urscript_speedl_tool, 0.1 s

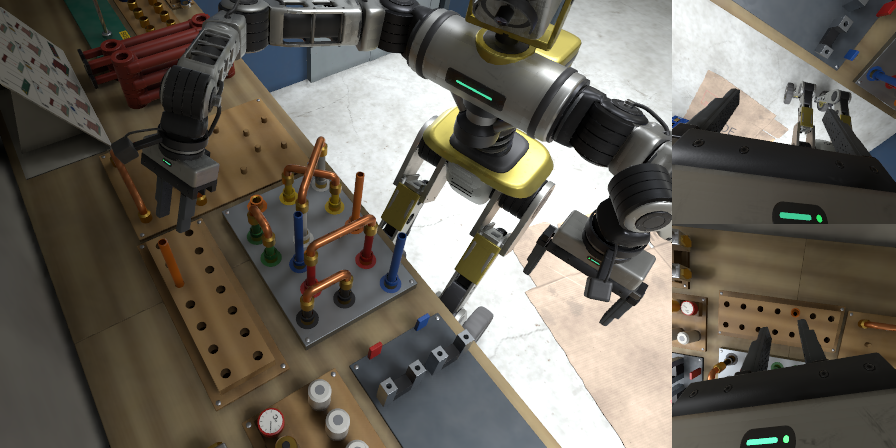R -231 652 488, -24 92 -31, -79 0 61, 36. L 357 639 361, 0 100 0, -75 0 66, 110. Base. Camera 1682, 3 81 59, 100 -4 0

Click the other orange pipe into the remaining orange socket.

speedl(in_tool([0.028, 0.053, 0.097, 0.01, 0.07, 0.00]), a=5) # right
rq_move(171) # right
speedl(in_tool([0.000, 0.000, 0.000, 0.00, 0.00, 0.00]), a=5) # left
rq_move(0) # left
set_base([0.000, 0.000, 0.00])
